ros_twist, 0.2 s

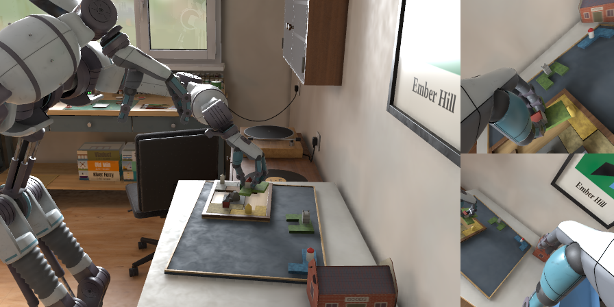R 484 -309 449, 0 0 -100, 97 25 0, 119, tips 21 -14 152, 30 130 154, 6 130 155. L 665 145 112, 1 -1 -100, -99 13 -2, 15, tips 21 -41 152, 34 -76 154, 9 -76 153. Camera 820 -1334 716, -14 94 -32, 99 15 1

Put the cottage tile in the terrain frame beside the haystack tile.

right_twist: {linear: {x: 0.000, y: 0.001, z: 0.000}, angular: {x: 0.00, y: 0.00, z: 0.00}}
right_gripper: {position: 0.119}
right_thumb: {thumb_x: 0.000, thumb_y: 0.000, thumb_z: 0.000}
right_index: {index_x: 0.000, index_y: 0.000, index_z: 0.000}
right_middle: {middle_x: 0.000, middle_y: 0.000, middle_z: 0.000}
left_twist: {linear: {x: 0.016, y: 0.059, z: -0.086}, angular: {x: 0.01, y: 0.01, z: 0.54}}
left_gripper: {position: 0.000}
left_thumb: {thumb_x: 0.000, thumb_y: 0.000, thumb_z: 0.000}
left_index: {index_x: 0.000, index_y: 0.000, index_z: 0.000}
left_middle: {middle_x: 0.000, middle_y: 0.000, middle_z: 0.000}
